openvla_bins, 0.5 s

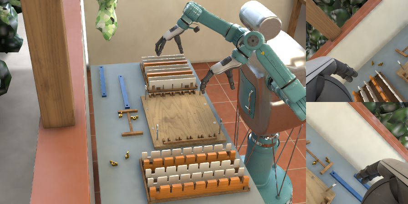R 84 -246 1878, -2 83 56, -98 9 -16, 96, tips 15 -12 123, 24 105 124, 6 106 125. L 245 -53 1438, -2 82 57, 98 -9 16, 96, tips 15 12 123, 23 -106 124, 6 -106 125. Base. Camera 1933, 2 -83 -56

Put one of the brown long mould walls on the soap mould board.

128 128 128 128 128 128 255 128 128 128 128 128 128 128 128 128 128 128 128 128 128 128 255 128 128 128 128 128 128 128 128 128 148 148 126
